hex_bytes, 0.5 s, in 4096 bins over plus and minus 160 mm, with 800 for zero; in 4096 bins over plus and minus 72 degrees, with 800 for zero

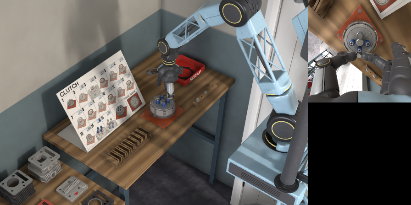R 77 1371 1678, 0 100 -3, -13 3 99, 12, tips 0 -20 158, 30 98 176, 0 15 160, -30 98 176. Base. Camera 1486, 1 65 76, 100 -1 0

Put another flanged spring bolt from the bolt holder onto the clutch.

7F480289481B8017FDFFF800800800800800800800800800800800800800800800
